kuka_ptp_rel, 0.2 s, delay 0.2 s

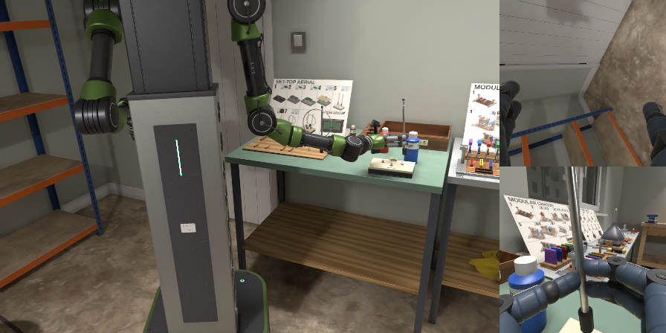R joints 89 -1 75 106 -41 -31, 156 -794 879, 0 -100 7, -99 1 13, 2, tips 0 -11 128, 12 9 130, -12 9 130. L joints 2 -50 137 1 -67 -2, 315 222 882, 87 0 -50, -50 0 -87, 126, tips 0 75 145, 12 -74 147, -12 -74 147. Torso joints 637. Base. Camera -1258 -238 1367, 93 3 -37, 1 -100 -6

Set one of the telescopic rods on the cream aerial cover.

R: PTP_REL {A1 0.07, A2 -0.09, A3 0.21, A4 -0.07, A5 -0.08, A6 0.37}
R: GRIP(0.0)
